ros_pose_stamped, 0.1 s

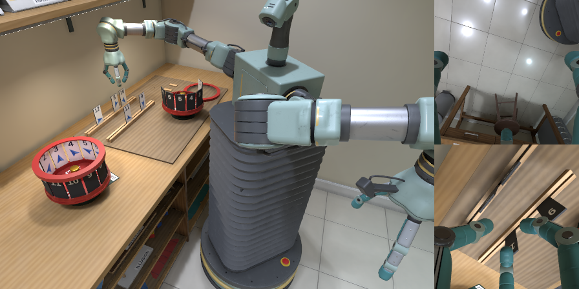R 469 -579 188, 0 -1 -100, -82 57 0, 38, tips 0 -27 146, 23 13 147, -23 13 146. L 165 587 339, 0 0 -100, 0 -100 0, 142, tips 0 82 147, 71 -41 147, -71 -41 147. Base. Camera 587 713 759, -36 -71 -61, -90 43 3
right_pose: {position: {x: 0.4685, y: -0.5787, z: 0.1878}, orientation: {x: 0.465, y: -0.886, z: 0.002, w: 0.003}}
right_gripper: {position: 0.0379}
right_thumb: {thumb_x: 0.0000, thumb_y: -0.0270, thumb_z: 0.1462}
right_index: {index_x: 0.0233, index_y: 0.0135, index_z: 0.1466}
right_middle: {middle_x: -0.0233, middle_y: 0.0135, middle_z: 0.1461}
left_pose: {position: {x: 0.1648, y: 0.5871, z: 0.3393}, orientation: {x: 1.000, y: -0.001, z: -0.002, w: 0.000}}
left_gripper: {position: 0.1421}
left_thumb: {thumb_x: 0.0000, thumb_y: 0.0820, thumb_z: 0.1466}
left_index: {index_x: 0.0711, index_y: -0.0410, index_z: 0.1465}
left_middle: {middle_x: -0.0711, middle_y: -0.0410, middle_z: 0.1465}
base: {forward: 0.0000, left: 0.0000, turn_left: 0.000}

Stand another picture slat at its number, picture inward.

right_pose: {position: {x: 0.4946, y: -0.5949, z: 0.1272}, orientation: {x: 0.390, y: -0.921, z: 0.000, w: -0.002}}
right_gripper: {position: 0.0377}
right_thumb: {thumb_x: 0.0000, thumb_y: -0.0271, thumb_z: 0.1462}
right_index: {index_x: 0.0230, index_y: 0.0136, index_z: 0.1465}
right_middle: {middle_x: -0.0227, middle_y: 0.0133, middle_z: 0.1461}
left_pose: {position: {x: 0.1646, y: 0.5869, z: 0.3394}, orientation: {x: 1.000, y: -0.001, z: -0.001, w: 0.000}}
base: {forward: 0.0002, left: 0.0000, turn_left: 0.000}
